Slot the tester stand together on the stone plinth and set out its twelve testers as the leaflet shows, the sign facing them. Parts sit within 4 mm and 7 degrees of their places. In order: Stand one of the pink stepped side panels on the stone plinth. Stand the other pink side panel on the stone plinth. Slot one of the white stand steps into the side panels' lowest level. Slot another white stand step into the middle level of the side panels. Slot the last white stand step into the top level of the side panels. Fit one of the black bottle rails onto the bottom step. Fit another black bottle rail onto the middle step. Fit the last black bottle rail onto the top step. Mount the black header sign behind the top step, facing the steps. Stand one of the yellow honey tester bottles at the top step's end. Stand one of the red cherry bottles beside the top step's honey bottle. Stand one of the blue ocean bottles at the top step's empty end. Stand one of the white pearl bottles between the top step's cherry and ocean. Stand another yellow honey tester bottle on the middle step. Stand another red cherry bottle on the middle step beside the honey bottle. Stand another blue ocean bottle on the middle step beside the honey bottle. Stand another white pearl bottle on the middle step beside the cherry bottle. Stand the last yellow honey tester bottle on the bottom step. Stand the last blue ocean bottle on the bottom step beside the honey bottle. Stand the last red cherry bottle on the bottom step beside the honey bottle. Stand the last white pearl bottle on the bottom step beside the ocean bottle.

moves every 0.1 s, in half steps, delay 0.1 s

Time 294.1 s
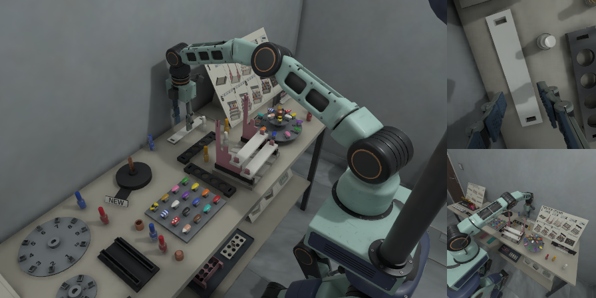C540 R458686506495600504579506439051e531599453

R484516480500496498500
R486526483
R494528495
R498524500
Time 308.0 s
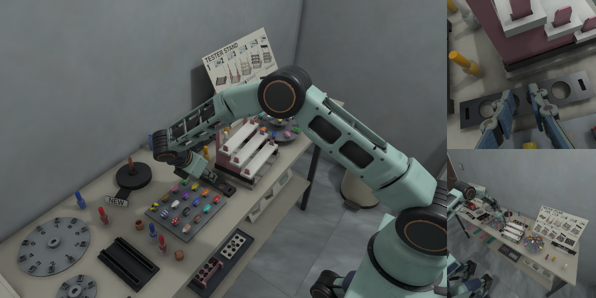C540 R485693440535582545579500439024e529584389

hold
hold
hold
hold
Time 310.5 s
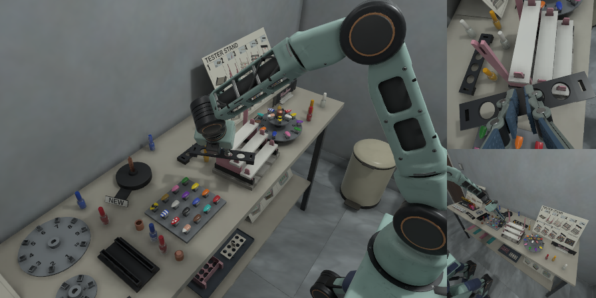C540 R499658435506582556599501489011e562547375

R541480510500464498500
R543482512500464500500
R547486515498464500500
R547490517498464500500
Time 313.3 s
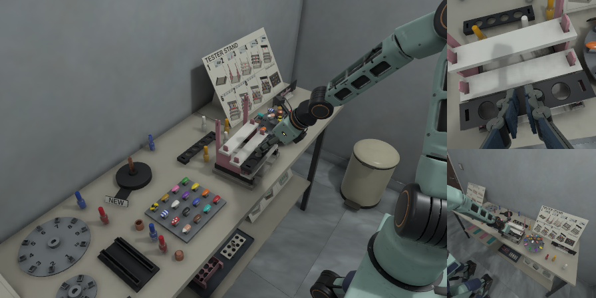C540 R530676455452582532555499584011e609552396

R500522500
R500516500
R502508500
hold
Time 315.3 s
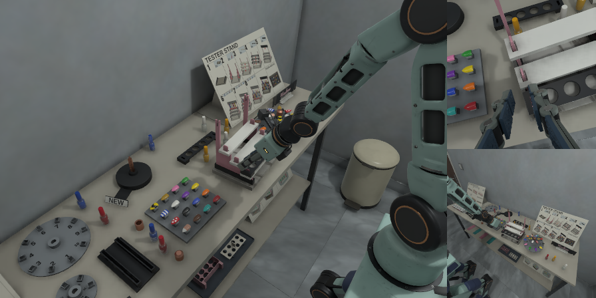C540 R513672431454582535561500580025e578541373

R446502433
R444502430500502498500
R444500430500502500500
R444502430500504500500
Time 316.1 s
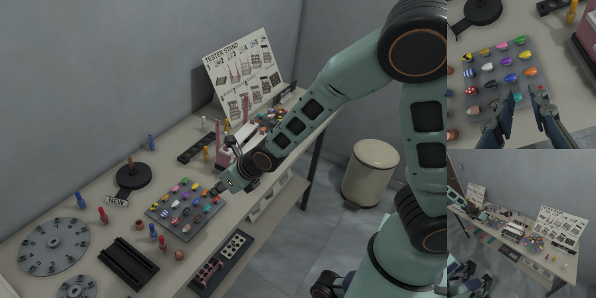C540 R490673401457582537565500576025e558543345

R437502422500502500500
R437504420500504500500
R434504413500504500500
R434504413500504502500
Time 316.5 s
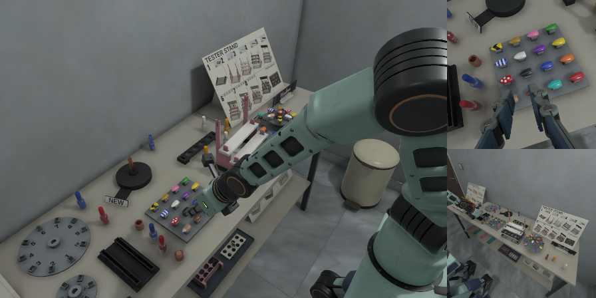C540 R476674384458582538567499574025e551549322

R436506413
R436510412500502500500
R438514414
R442516414e492568413
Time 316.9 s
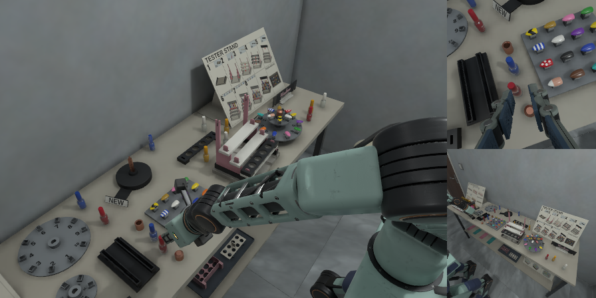C540 R463676365459582539569500573025e548562300

R444518414500502502500e496570419
R442518410e497570429
R442518414
R444520414
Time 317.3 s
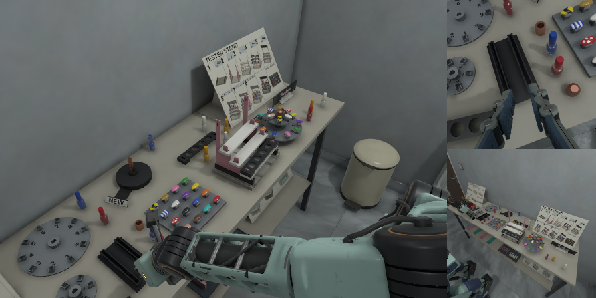C540 R450680346459582540570500572025e547578284

R442520412500500500500
R442520412
R446518416500502502500
R449518423
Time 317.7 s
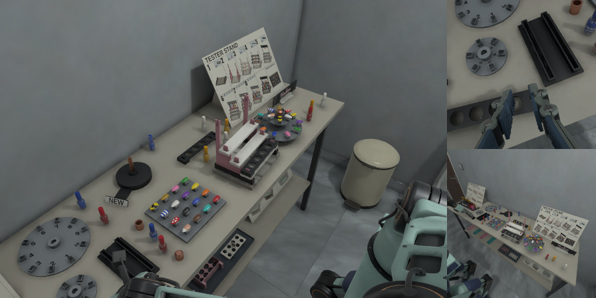C540 R438684327460582541571499571025e545593277

R458516436
R470510455
R480504474
R491502489
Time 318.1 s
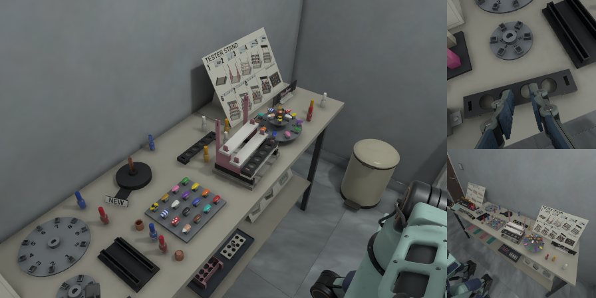C540 R431686316460582541571500571025e542601275

hold
hold
R489512505
R481524512e479522510
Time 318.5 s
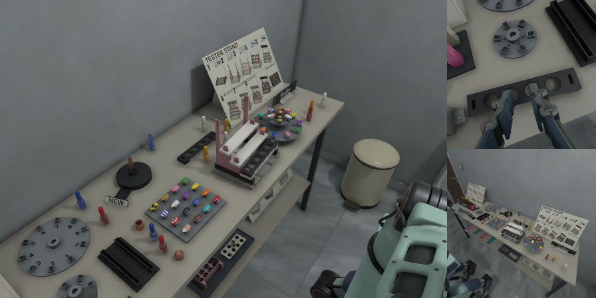C540 R430687316459582540571500571025e541601276

R480528516498500498500e479524512
R487522513e483516510
R493518505
R498516502
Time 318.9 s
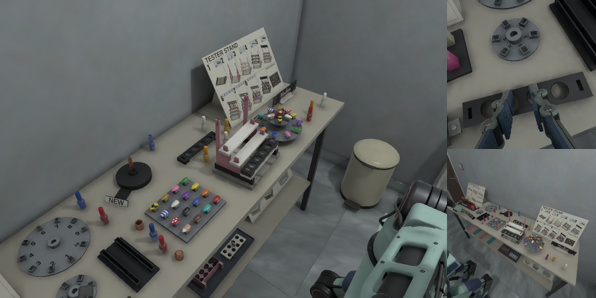C540 R427692319460583540571500571025e537605278

R500510500
R500502500
hold
R500498500500500500483
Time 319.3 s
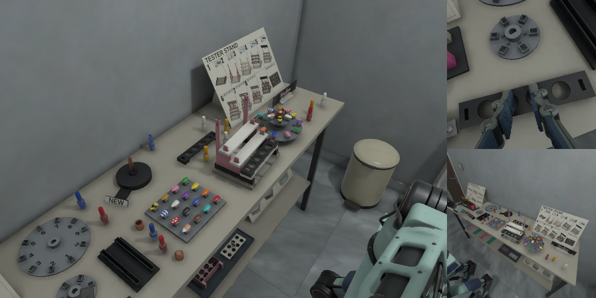C540 R427694319460583540571500571025e537606278

hold
R500500500
hold
hold
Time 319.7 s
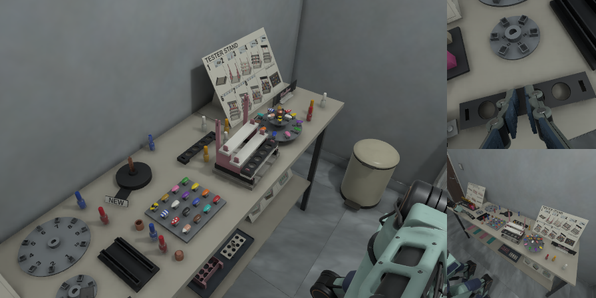C540 R427693319460583540571500571012e537606278

hold
R500500500500500500495
R500490500
R500476500
R500464500
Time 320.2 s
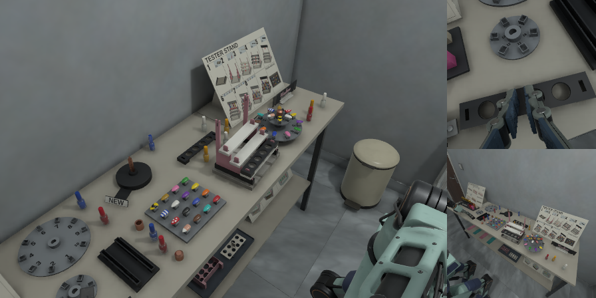C540 R427692318460583540571500571012e538605278

R500460500
R500466500
R500476500
R500488500
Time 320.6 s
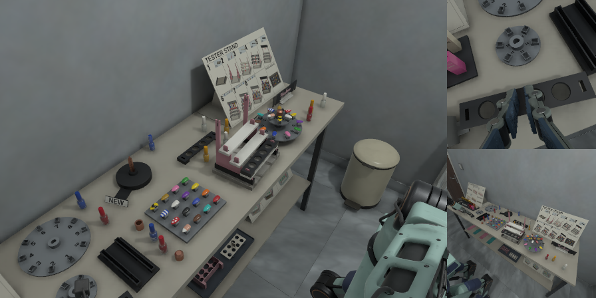C540 R427685318460583540571500571012e539600279

hold
hold
R511494515
R523486534500498500500
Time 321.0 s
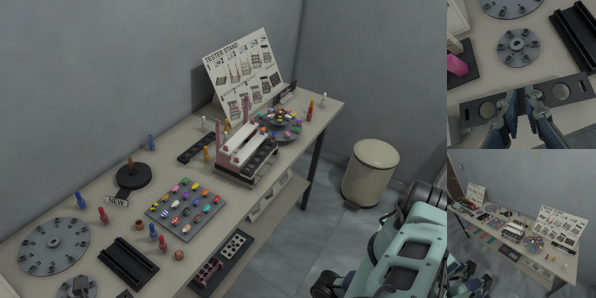C540 R427684319460583540571500571012e539599278

R539476556500496500500
R552472569500496500500
R557470576e525434516
R557470580500498500500e522434524
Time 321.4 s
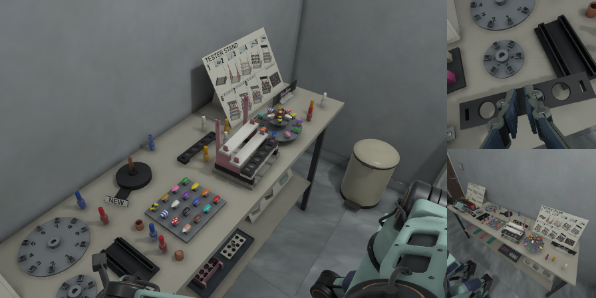C540 R435679329458582539569501573012e543589280

R556470582502498498500
R556470582502498498500
R556470582500498500500
R556470584500498500500
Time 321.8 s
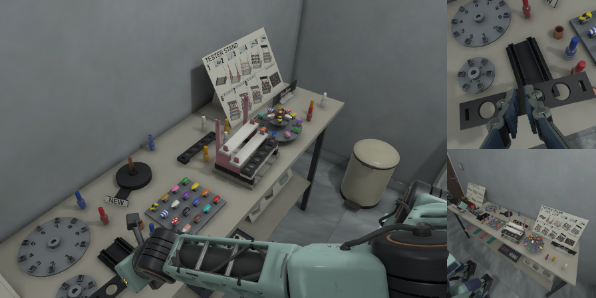C540 R449672349457582538567500574011e548569291

R556472584500498498500
R556474584
R554476584
R554476586
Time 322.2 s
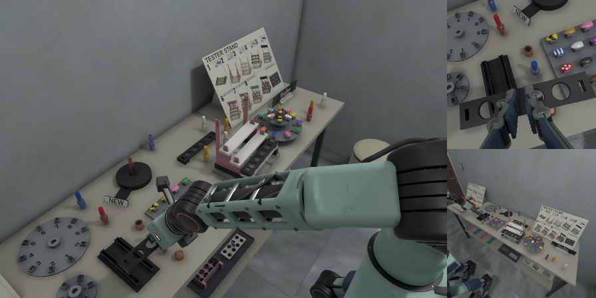C540 R461666367457582537566501575011e552555306

R554476586
R556476586
R554476584
R554478586500500500500
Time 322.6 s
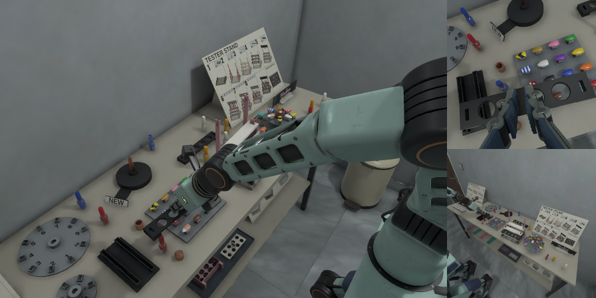C540 R471661384457582537566500575011e556548318

R554480584
R556480584
R556484586
R556490586
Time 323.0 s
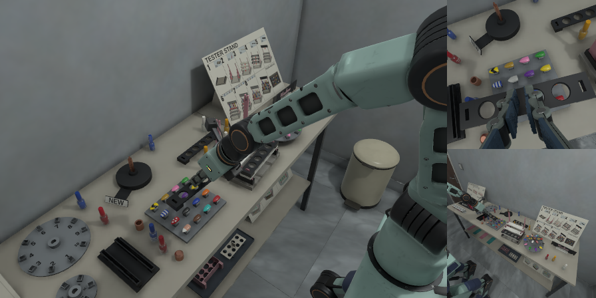C540 R485656405457582537566501576011e566539339

R552496581500498500500e528490563
R551502575500494500500e523496556
R551506575500494500500e517500554
R551510575500494500500e511502549
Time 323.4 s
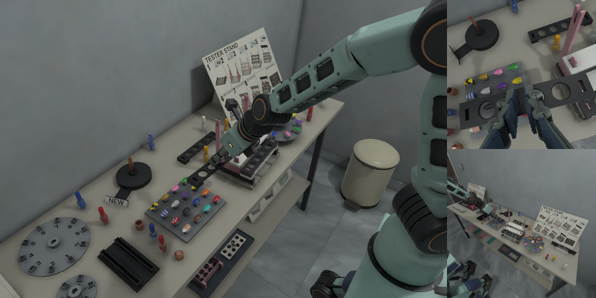C540 R496655422456582536564501577011e572538352

R553514577502492500500e503506551
R557518580502492500500
R560518584502492500500
R560520584500492500500
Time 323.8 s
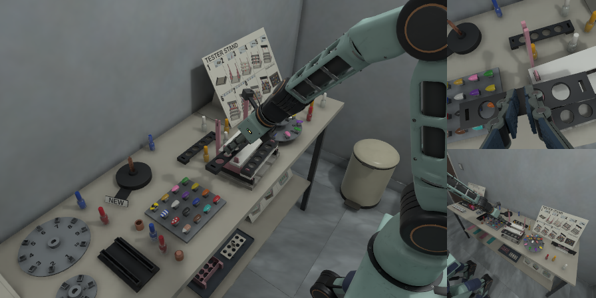C540 R508659439454582534560501580011e571540363

R556520582502492500500
R549518571502494500500
R541514556502496500500
R528510539
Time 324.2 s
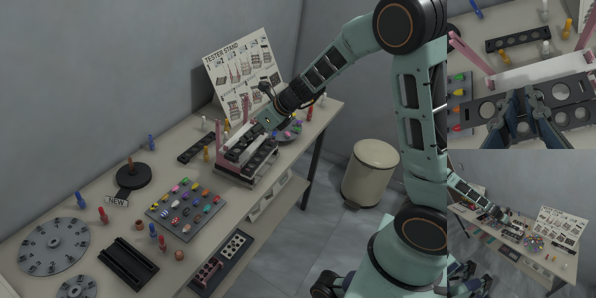C540 R519663456452582531555501583011e569544374

R516506522
R507502509500500498500
hold
hold
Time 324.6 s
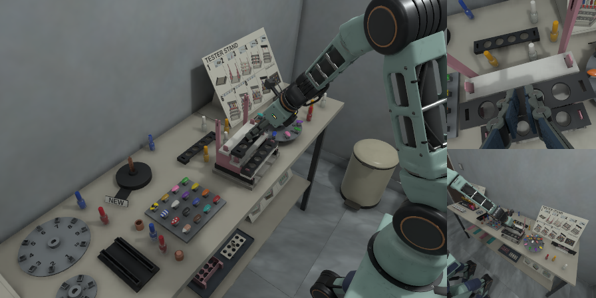C540 R522664460452582531554500584011e568545377

hold
R496508500
R492516499
R494518501
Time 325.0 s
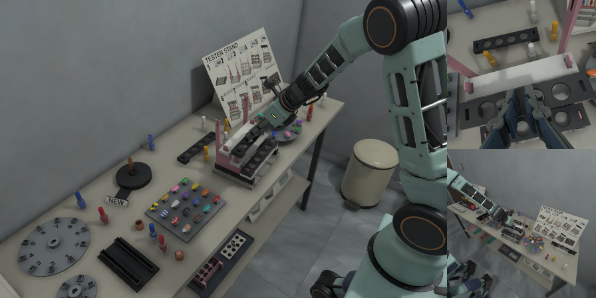C540 R522665460452582531554500584011e568546378

R498518500
R500520500
R500524500
R500522502
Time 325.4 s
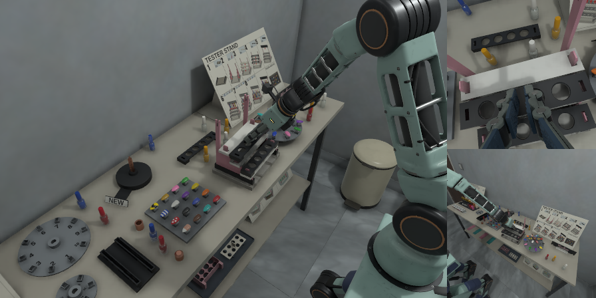C540 R521669460452582531554500584011e566547380

R500518500
R500510500
hold
hold
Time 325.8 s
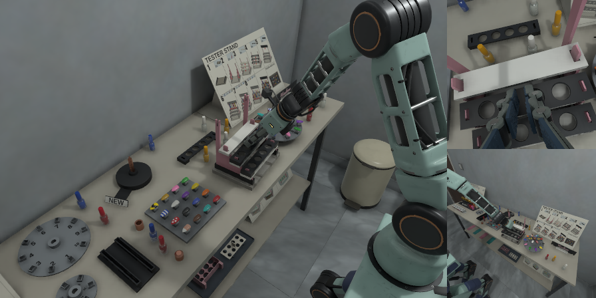C540 R521672460452582531554500584011e565549382

R500502500500500500513
hold
hold
hold
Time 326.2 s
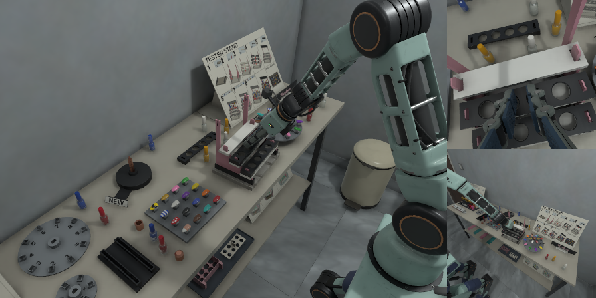C540 R521673460452582531554500584025e565549382

R502490498
R507474495
R514464477498492496500
R526466456497480492500
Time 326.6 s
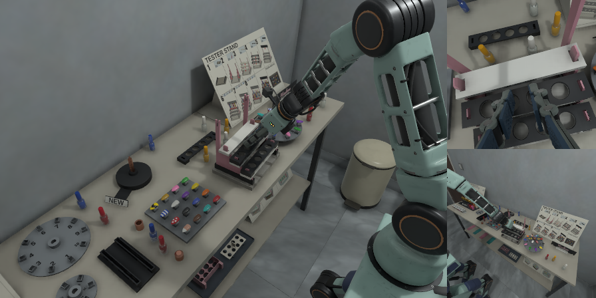C540 R522669459452582531554500584025e568546378

R536468439495472489535
R541468430493468489500
R539470427493468489500
R534474435495472487500
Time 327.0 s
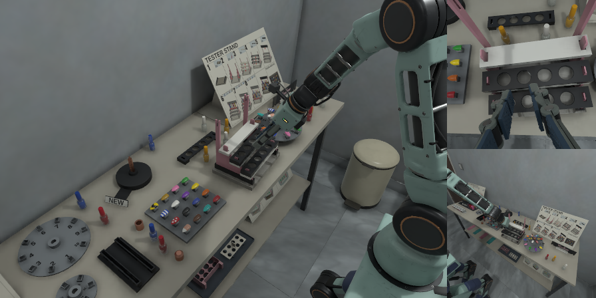C540 R530662446453587518535499594036e576541369

R529480449495476489500
R521486466497484494500
R512494481498490496500
hold
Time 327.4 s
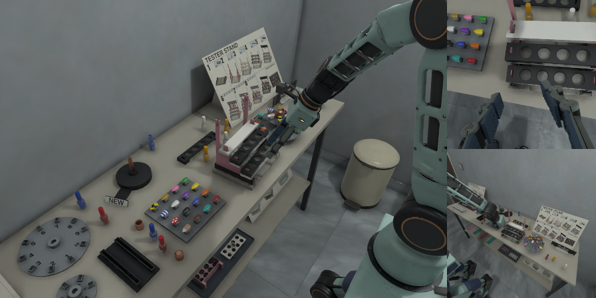C540 R536658436457589510521499598060e581538364

R500500498
R500500500498500500500
hold
hold
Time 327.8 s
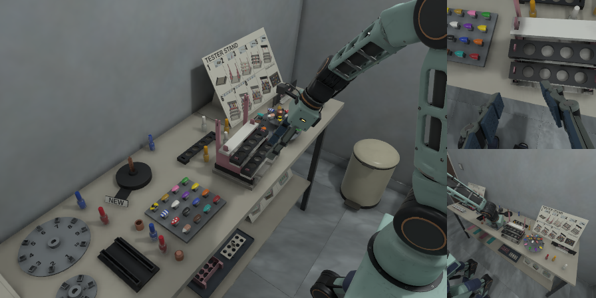C540 R536658436457590509520500598060e580538364

B502498500
B506494500
B511487500
B517481500
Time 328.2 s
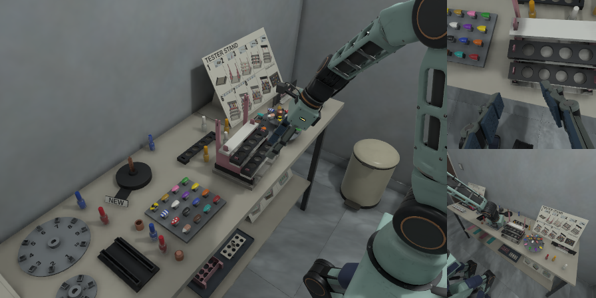C540 R536658438457590509520500598060e580538368

B522475500
B526471500
B528468501
B529466501
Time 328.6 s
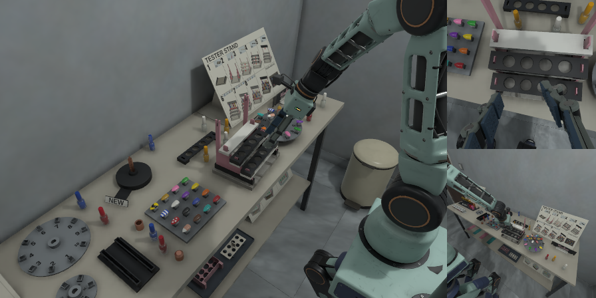C540 R534658453457590509520500598060e579538384

B530466500
B530467500
B528469500
B524472500
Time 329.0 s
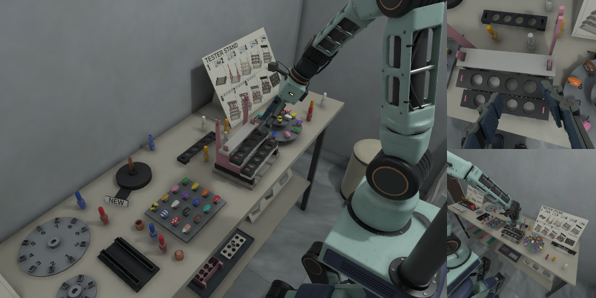C540 R533658473457590509519500598060e577538403

B520477500
B515483500
B510489500
B504495500
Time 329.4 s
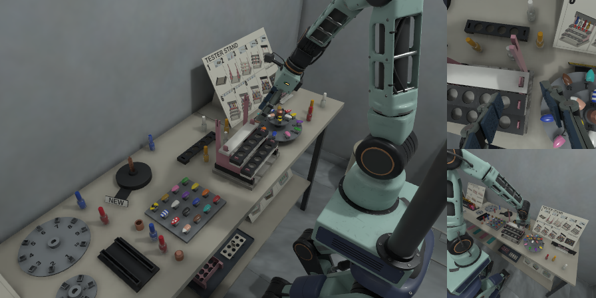C540 R532658485457590508519500598060e577538414

hold
hold
hold
hold
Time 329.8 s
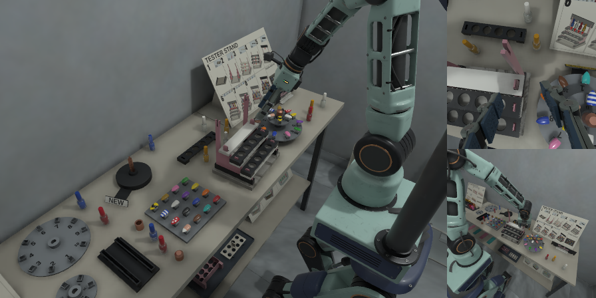C540 R532658486457590509520500598060e577538414

R495490487500494498500
R489476473499486494500
R480460458499476490500
R473454447499468488500
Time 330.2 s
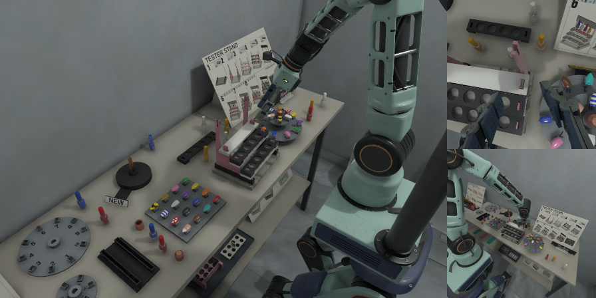C540 R530654482459591505512500599060e579537410

R465460448499466486500
R456472456499466486500
R442494472499468486500
R431514483501466486500
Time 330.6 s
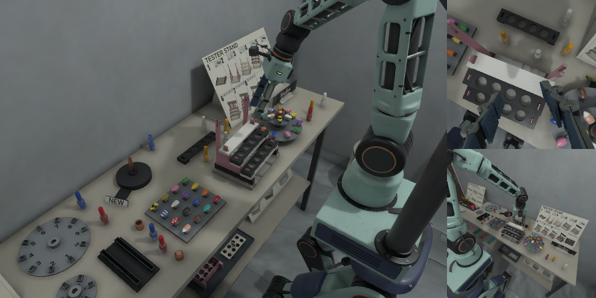C540 R524647472467594498491499600060e580536407

R429538503503466488500
R432554520505466488500
R433564530507466489500
R434568534509466491500
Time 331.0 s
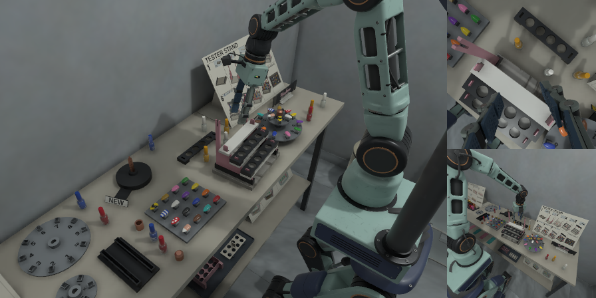C540 R507656473481598493462499593060e560544417

R436568536509466491500
R436570536509466491500
R434572538509464489500
R436568536509466489500e425570529
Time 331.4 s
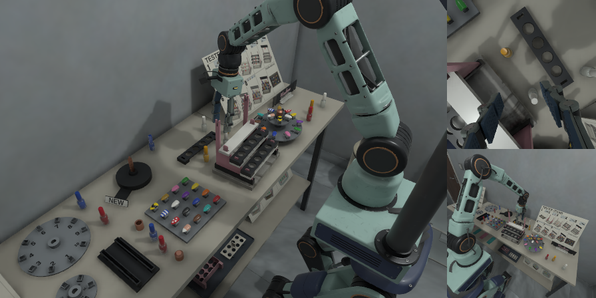C540 R492671480491599494439499579060e542557427

R440562534509468491500e434570522
R449556529509472493500
R464540523506482497500
R477524514504488498500
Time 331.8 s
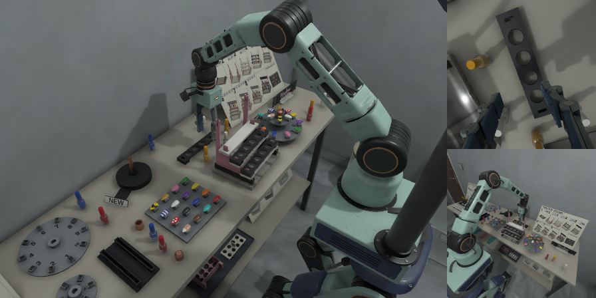C540 R480684487499600498423501564060e530571431

R489510507
R496502502502498500500
R500500500
hold
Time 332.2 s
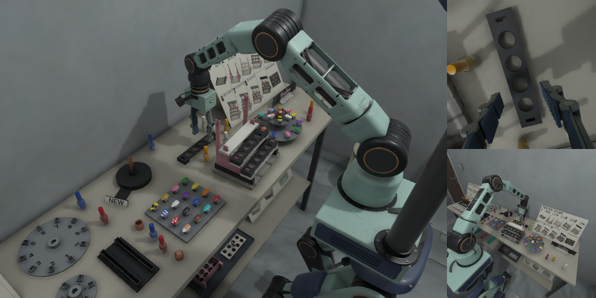C540 R478686488500600500420500561060e529573432

R502502500
R500512500
R500526500
R498534500500498502500
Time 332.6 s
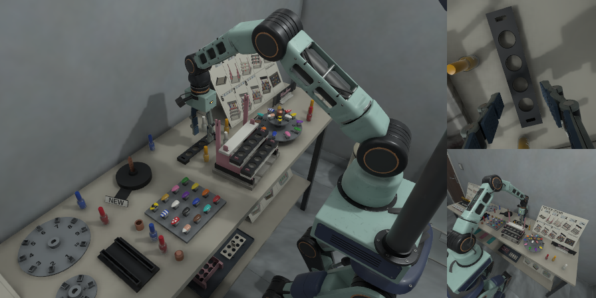C540 R478688488500600500420500561060e528574432

R500534500
R502526500500500500500
R500518500
hold
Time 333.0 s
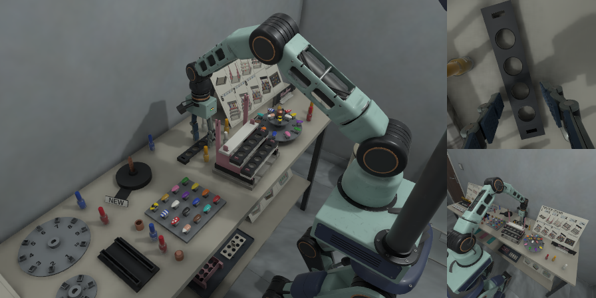C540 R478694488500600500420500560060e527577434

R500502500
R500500500500500500472
hold
hold
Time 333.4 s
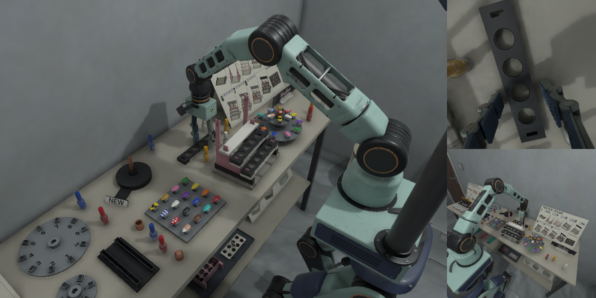C540 R478695488500600500420500560057e527577434

hold
hold
hold
R500498500
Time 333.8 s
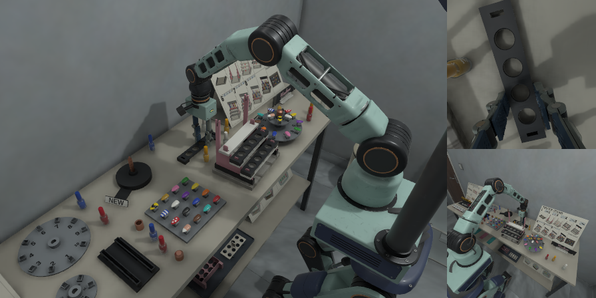C540 R478695488500600500420500560038e527577434

R500488500500500500492
R500476500
R500466500
R500460500
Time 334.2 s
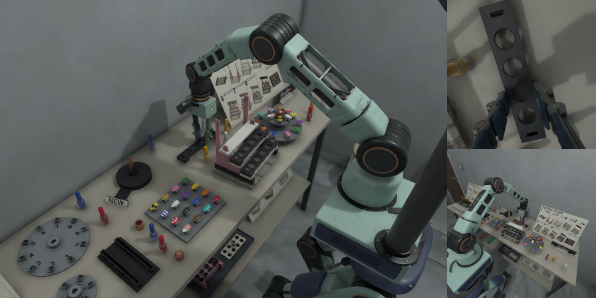C540 R478693488500600500420500560038e528576433

R500466500
R500476500
R500488500
hold
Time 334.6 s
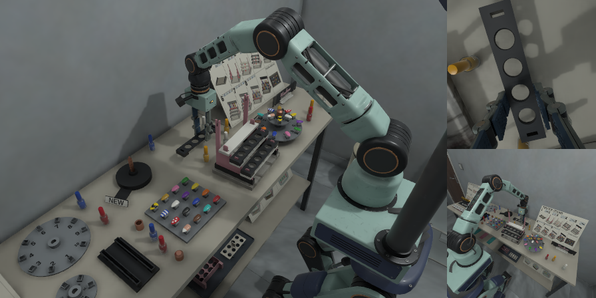C540 R478685488500600500420500560038e530572432

hold
hold
R506482497
R515460489
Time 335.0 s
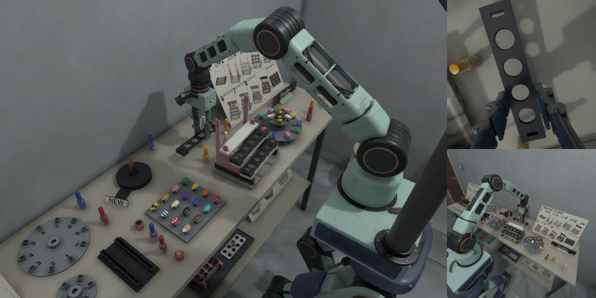C540 R479684488500600500420500560038e531571431

R526430482500498500500e527452470
R532412477
R533400473500498500500
R537400473
